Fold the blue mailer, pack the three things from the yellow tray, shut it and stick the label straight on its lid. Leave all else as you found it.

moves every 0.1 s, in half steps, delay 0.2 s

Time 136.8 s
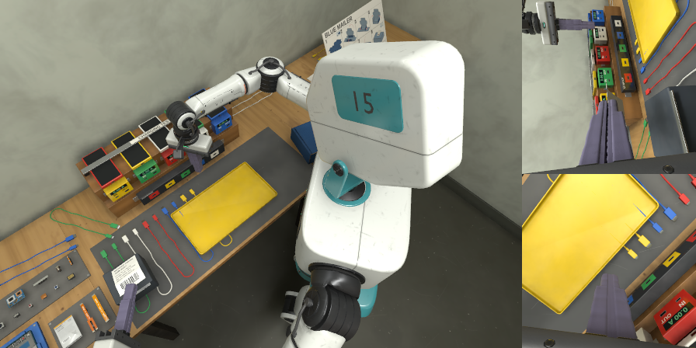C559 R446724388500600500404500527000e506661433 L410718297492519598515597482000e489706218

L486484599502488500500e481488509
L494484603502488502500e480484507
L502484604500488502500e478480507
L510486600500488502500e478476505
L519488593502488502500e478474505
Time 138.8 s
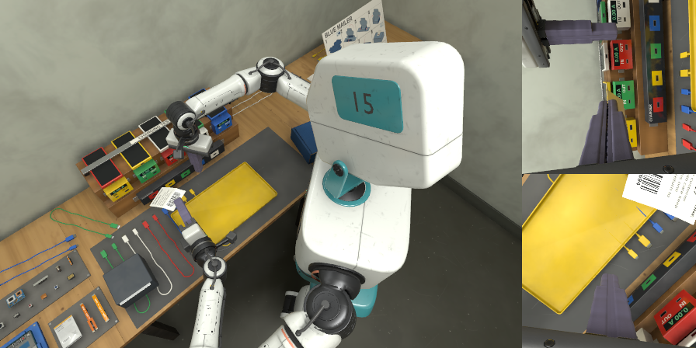C559 R446724388500600500404500527000e506661433 L436716353446515583517598493000e471685226

L518510473502486500500e496494502
L516508473500488502500e498496502
L513508477500490500500e498496500
L509506481500492500500e498496500
L505504488e498496504
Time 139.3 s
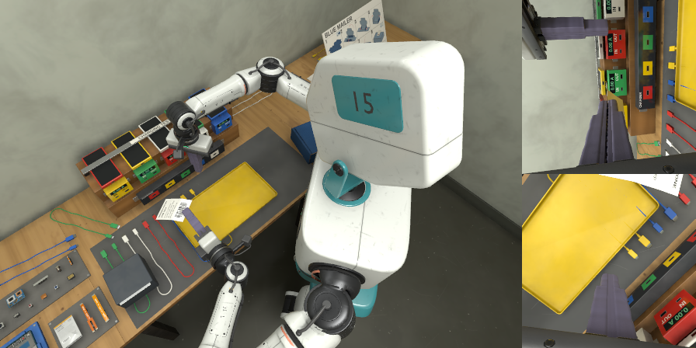C559 R446724388500600500404500527000e506661433 L441719346436515576517598496000e471683226

L502502494500498500500
L500500498500498500500
hold
hold
hold
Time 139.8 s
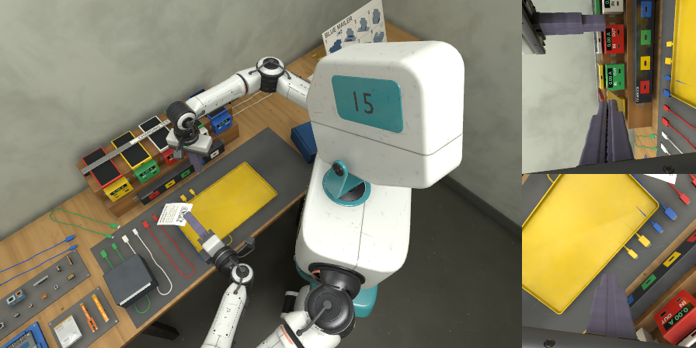C559 R446724388500600500404500527000e506661433 L442719344434514574517598496000e471683226

B497500497
B490500487
B480501473
R504498502 B470501459
R504498502 L504498502 B461502447
B454502438
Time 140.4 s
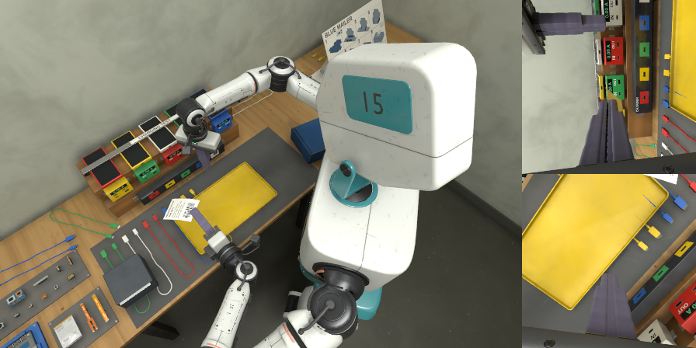C559 R458724394501600500406500534000e522661434 L451719351440514578517598495000e471683231

B449503432
R502498500 B446503428
B446504426
B447504428
L500500500 B451504433
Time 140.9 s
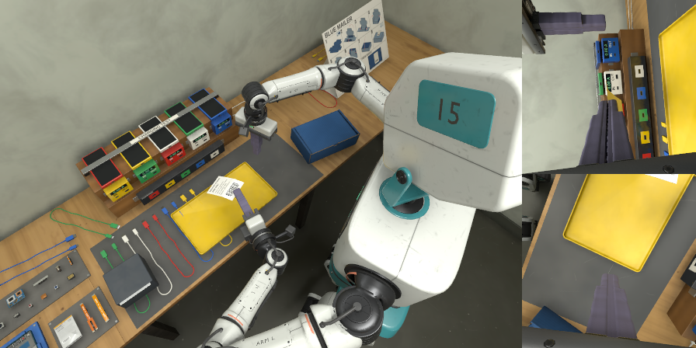C559 R506724408500600500418500557000e578661431 L487719368462514591515598491000e476683247

B457503440
B464502450
L498502500 B472501462
R498502500 L498502498 B482500476
R496502498 L496502498 B493500489
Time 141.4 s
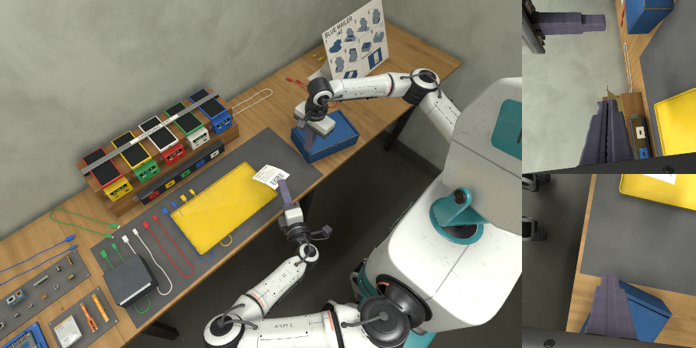C559 R546724409500600500432500573000e620661416 L519719374482514597512599488000e482683258

B506500490
B519500478
B532499460
R500502506 B542498446
R502502506 B548497437
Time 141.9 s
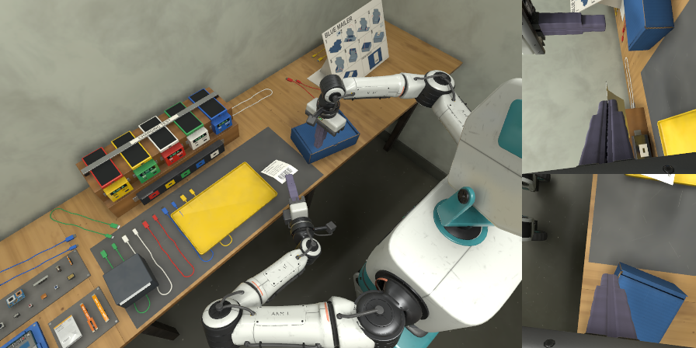C559 R552724418500600500438500579000e627661419 L522719385490514598511599487000e476683273

L502500504 B550496435
B547497438
B541498446
B531499459
R498498496 L498498496 B518499476
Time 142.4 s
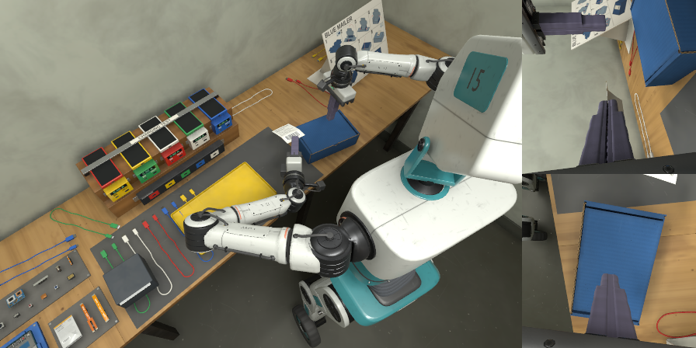C559 R568724450500600500458500591000e641661433 L532719425513514598508598484000e461683326

hold
R498496494 L498498494
hold
hold
hold
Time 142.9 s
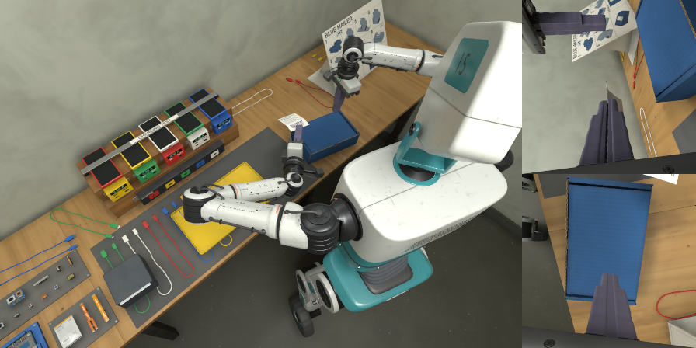C559 R571724454500600500462500592000e644661435 L534719431517514598507599484000e459683335

hold
R500500500
hold
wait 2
R496502502 L539510516
R492504502500498500500 L578522533
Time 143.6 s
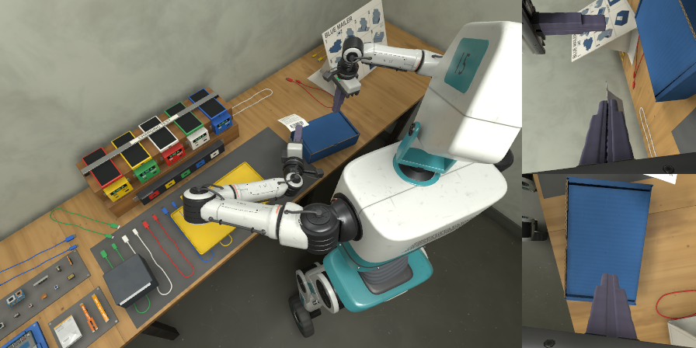C559 R571724455500600500462500592000e644661436 L534719431517514598507598484000e459683335

R492506504502496500500 L593528541
R492504504 L592528537
R492502502502498502500 L592530531e577540582
R492504504500498502500 L592532527e585524583
R492506504500498500500 L589542513e584526567
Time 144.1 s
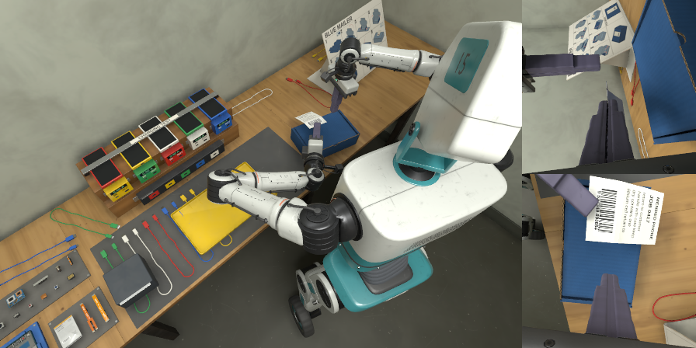C559 R569725456500600501460499591000e642662436 L557726441517514598508598485000e476695358

R490504503500496500500 L580548499500500500500
R490504503 L552546491
R492504504502498502500 L521540489
R492504504502498502500 L505536490
R492504502502498500500 L503534490
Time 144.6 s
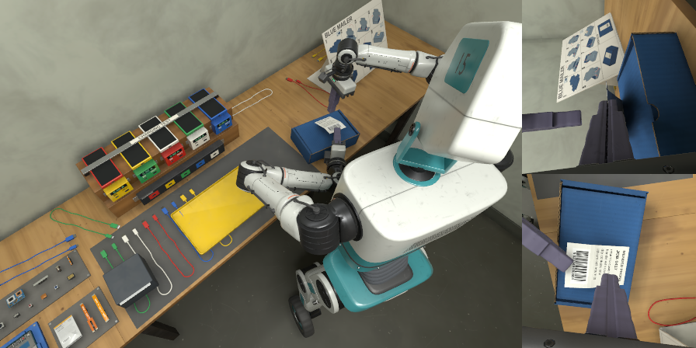C559 R567726457499600501457498590000e640662435 L574738441516514598508599485000e492704368

L502522494
R498502502
R500500502
hold
hold
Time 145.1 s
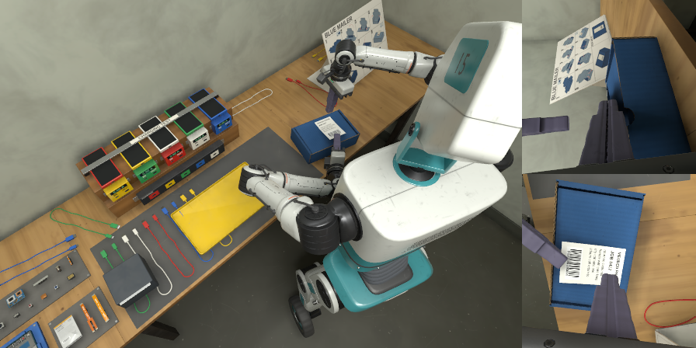C559 R566727457499600502457498590000e638662435 L574743440517514598508598484000e493706367

hold
R498530504
R497562510
R495576512
R495572512
R496558506
R498544502 L500500500500500500510
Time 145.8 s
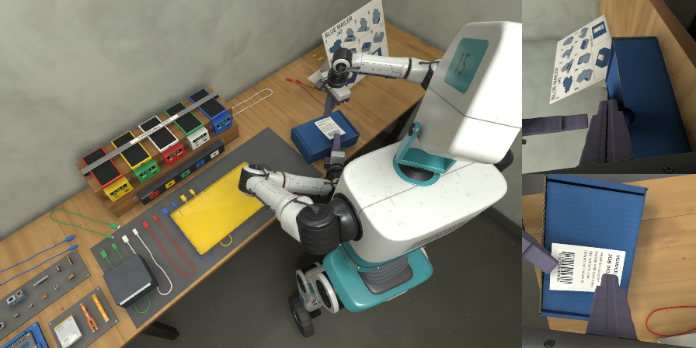C559 R565739459500600502457498590000e637669435 L574743440517514598508598484000e493706367

R498524502
R500508500
hold
L502500496
L508498469
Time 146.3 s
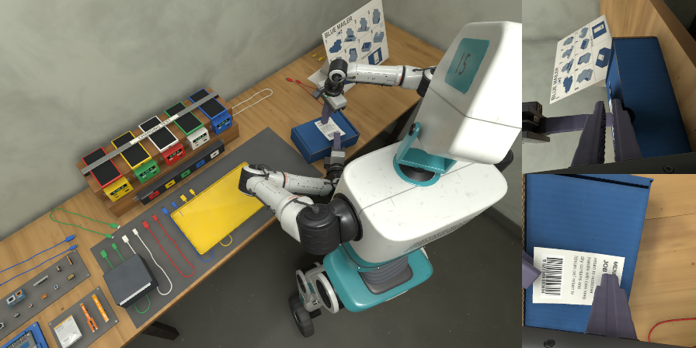C559 R564747460499600502457497590000e636672435 L574743440517514598508598484010e493706367

L519500443496502498500
L525512446485512489500
R502502498 L528528466473520480500
R509504481 L520542495473522480500
R518504463 L509548514477518483500
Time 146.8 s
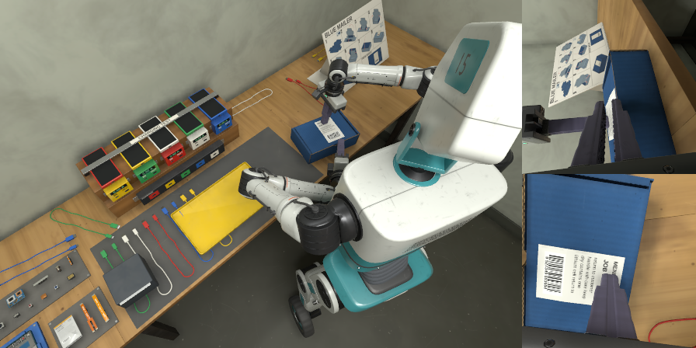C559 R564747460499600502457497590000e636672435 L578744430523520595512596477010e491707364

R523504453 L501532514487510491500
R523504453
R523504455
R523504453 L498502504498500500500
R523504453 L498502504
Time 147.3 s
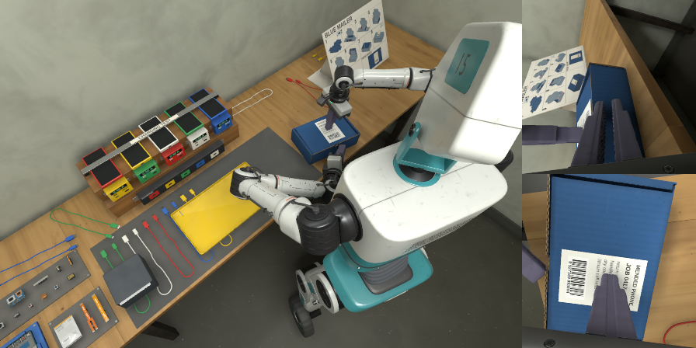C559 R569747450499600503457497590000e645672436 L581752431536529589518591463010e487704363

R522504459
R512504473
hold
R502502498
hold
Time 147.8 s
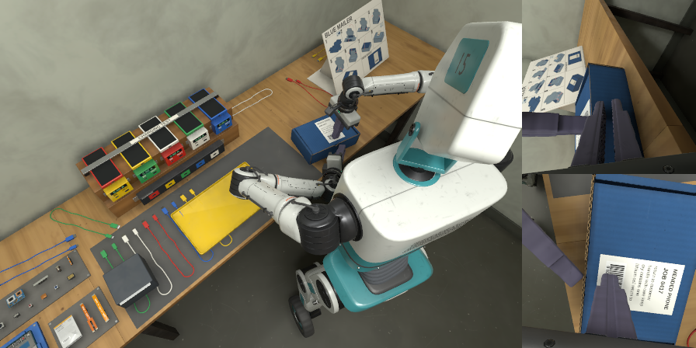C559 R574747441499600503457497590000e649672435 L581752431536530588518591462010e487704363

R500496504500496500500 L494496498
R497458520502488498500 L461472476
R492420543506476498510 L425444452500500500510
R488428575514454495508 L401434450
R488462605520432493510 L392440462500500500520e407422417
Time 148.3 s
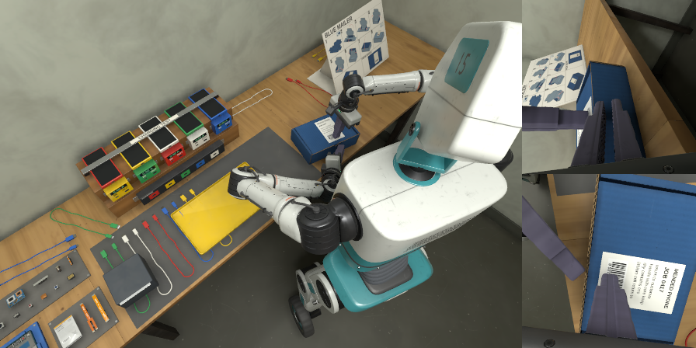C559 R574741444499600504451497587000e649668436 L575748428536530588518591462010e478699358

R489486621523420491500 L384446475e414416399
R489498623525418490503 L383448479502500500510
R487508621525418490500 L381448479
R485520619525418490503 L389452480
R485538615525420490500 L431470488
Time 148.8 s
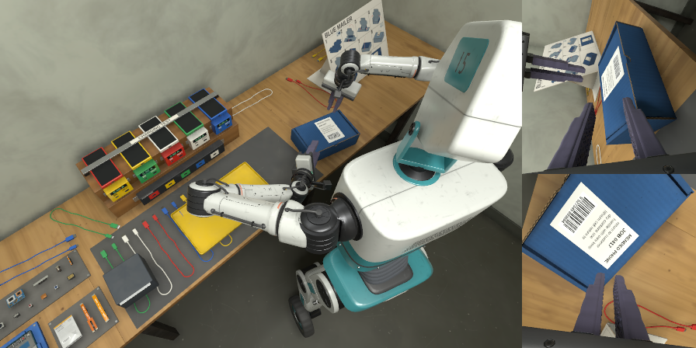C559 R570734473498598522408490537013e643665436 L544732419536530588518591462040e457678328

R484552611524424493504 L478490497
R484562607524426493500
R488562599522432493500
R491540559514458497500
R495514520508484500500
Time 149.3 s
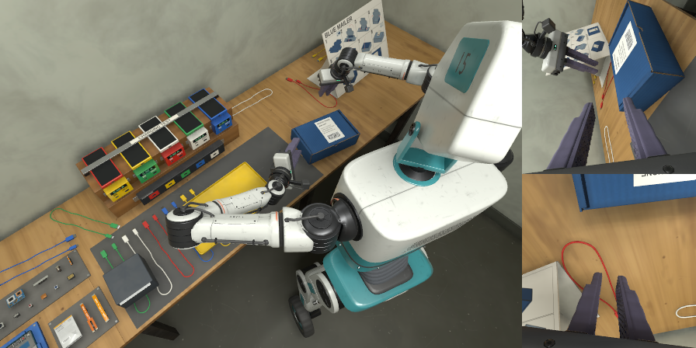C559 R566746502484592535406498465020e636674435 L532727417536530588518591462040e454674316

R498502504
hold
R500508500
R500542500
R500576500
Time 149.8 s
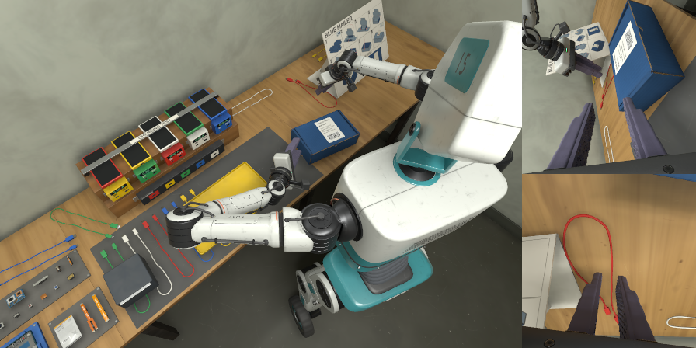C559 R566750507481591538411500454020e636676435 L532727417536530589518591462040e454674316

R500570500
R500540500
R500514500
hold
R500502500
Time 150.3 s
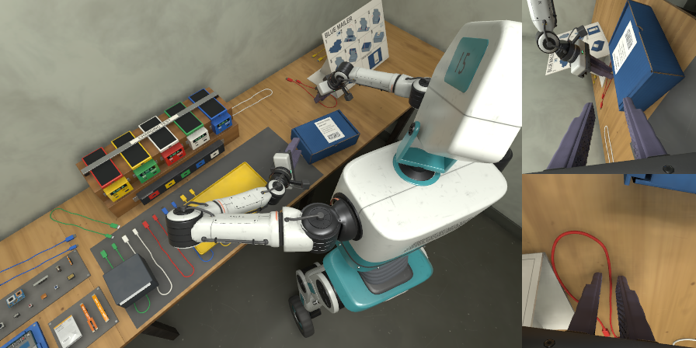C559 R566763507481591538411500454020e632683433 L532727417536530589518591462040e454674316

R500502500500500500496
hold
hold
R500502500500500500496
hold
R500502500500500500497
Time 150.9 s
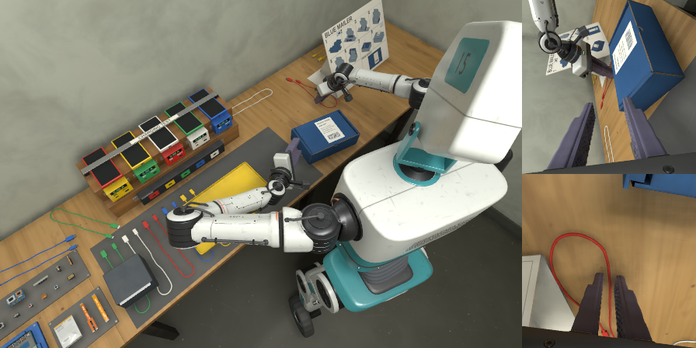C559 R565763507481591538411500454012e633683433 L532727417536530589518591462040e454674316

hold
R502502502500500500497
hold
R502502502
hold
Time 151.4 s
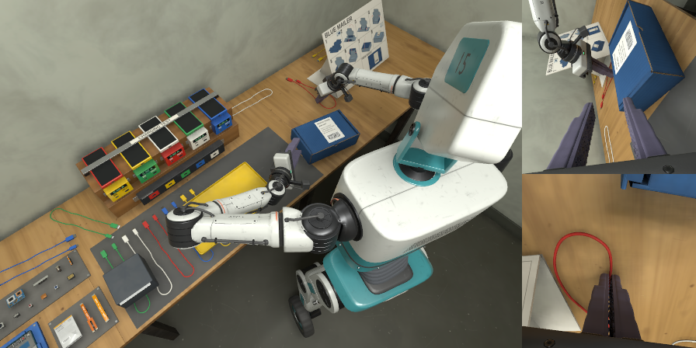C559 R565763507480590538412500453003e633683433 L532727417536530589518591462040e454674316

R500502502500502500497
hold
hold
R485488487500502500500
R470478474500506500500
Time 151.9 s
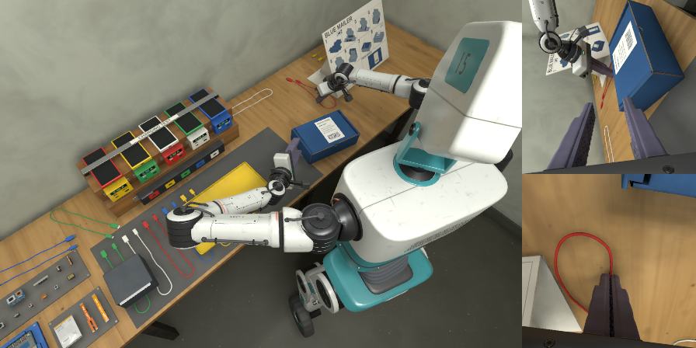C559 R566763507480591538411500454001e633683433 L532727417536530589518591462040e455674316

R456480463500508500506
R449492455500510498500
R447498453500510498500
R445498453500510500506
R447500453500510502500
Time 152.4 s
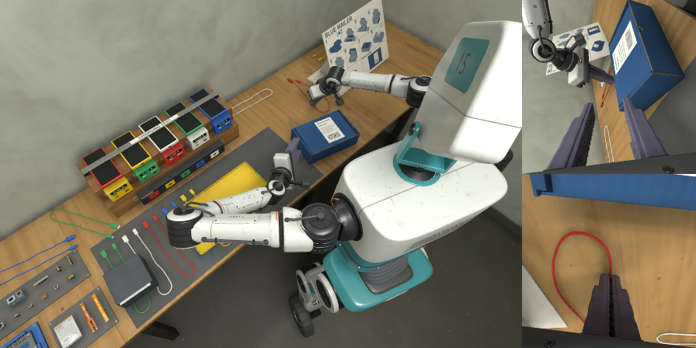C559 R554760497484591539408501461002e627680433 L532727417536530589518591462040e454674316

R449504453500510500500
R455514459498508500500
R462522466500508500500
R479516481
hold
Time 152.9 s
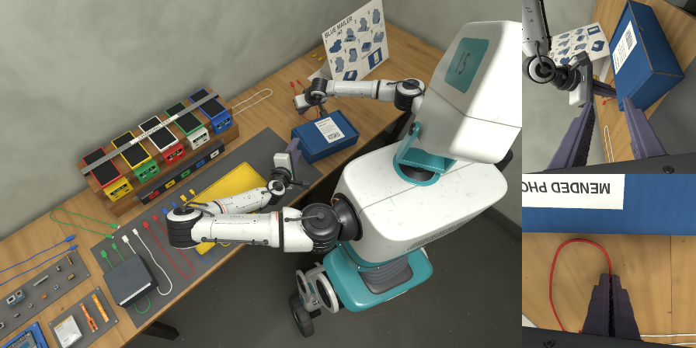C559 R542762486487591540405500470002e617681430 L532727417536530589518591462040e454674316

hold
hold
hold
R500500500500500500514
R500498500
R500494500
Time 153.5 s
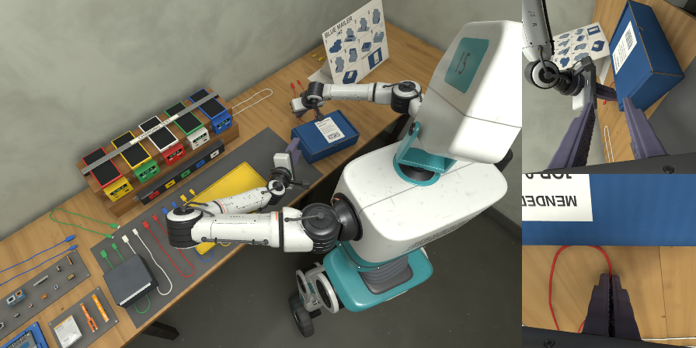C559 R541763485487591541405500470002e616681429 L532727417536530589518591462040e454674316

R500484500500500500518
R502448500
R506408500498500500505
R522392493496500498500
R539398486492498498505
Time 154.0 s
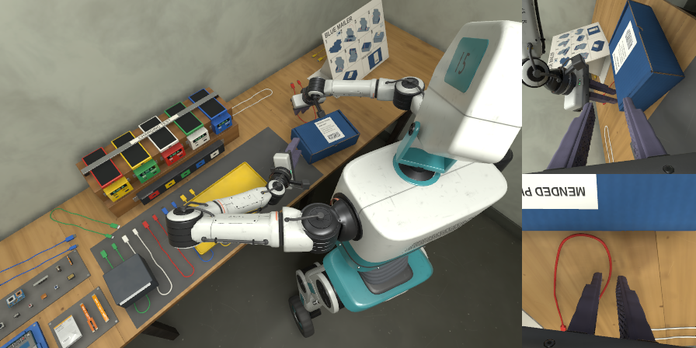C559 R541752485487591540405500470026e619675431 L532727417536530589518591462040e454674316

R563416478488498497500
R584432471486498495505
R594446466484498493500
R600452466482498493504
R600456466482498493500
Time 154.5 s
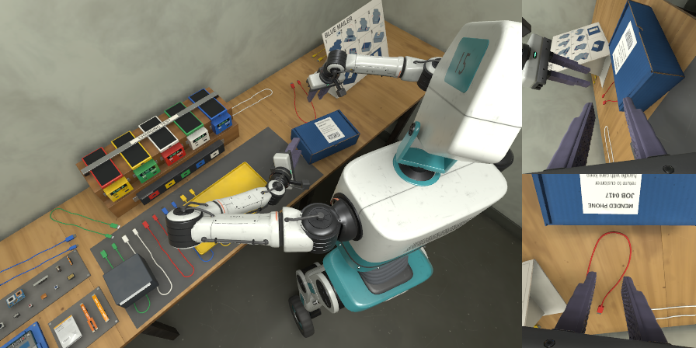C559 R559730479490595531405500468036e638663435 L532727417536530589518591462040e454674316

R594460466482498495500
R559476479488498497500
R522492493
L498500500
hold
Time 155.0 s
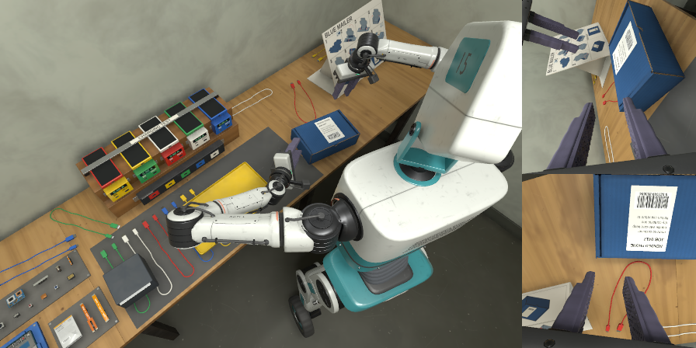C559 R578721472492598520406499467040e654659435 L532727417536530589518591462040e454674316

hold
hold
R500502500
hold
hold
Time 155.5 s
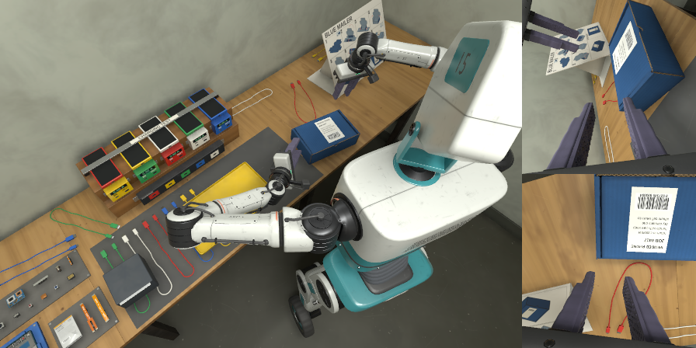C559 R578721472493598520406500467040e654659435 L532727417536530589518591462040e454674316

hold
hold
hold
hold
hold
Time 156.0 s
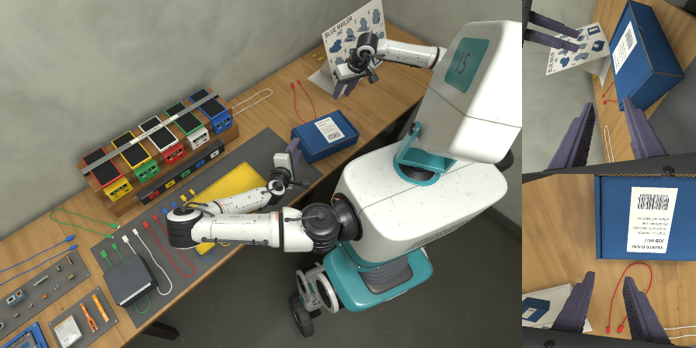C559 R578722472493598520406500467040e654659435 L532727417536530589518591462040e454674316

done
